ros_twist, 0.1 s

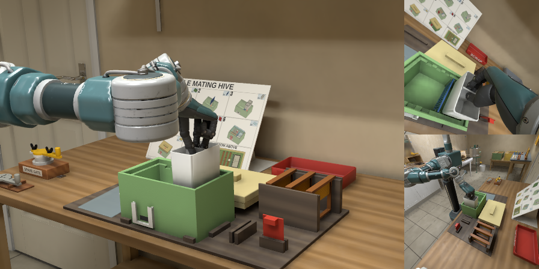R 459 -305 200, 4 0 -100, 100 -7 4, 0, tips 15 38 124, 23 52 125, 6 54 125, -10 43 56, -22 42 51. Base. Camera -484 -1066 553, 76 60 -25, 61 -79 -4

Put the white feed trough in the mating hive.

twist: {linear: {x: -0.003, y: 0.003, z: -0.016}, angular: {x: 0.00, y: 0.00, z: 0.00}}
gripper: {position: 0.000}
thumb: {thumb_x: 0.000, thumb_y: 0.000, thumb_z: 0.000}
index: {index_x: 0.000, index_y: 0.000, index_z: 0.000}
middle: {middle_x: 0.000, middle_y: 0.000, middle_z: 0.000}
ring: {ring_x: 0.000, ring_y: 0.000, ring_z: 0.000}
little: {little_x: 0.000, little_y: 0.000, little_z: 0.000}
cmd_vel: {linear: {x: 0.000, y: 0.000}, angular: {z: 0.00}}
